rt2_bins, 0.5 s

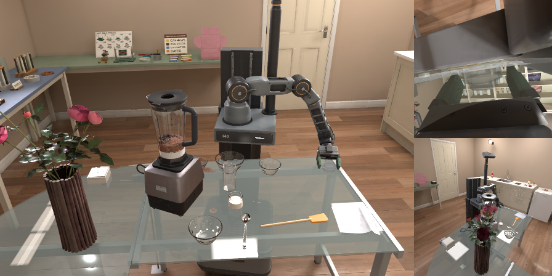R 108 481 23, 87 4 -49, -5 100 -1, 84. Base. Camera 1635 140 927, -88 -17 -45, -18 98 -3

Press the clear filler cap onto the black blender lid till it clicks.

0 128 128 128 128 128 128 106 128 128 128
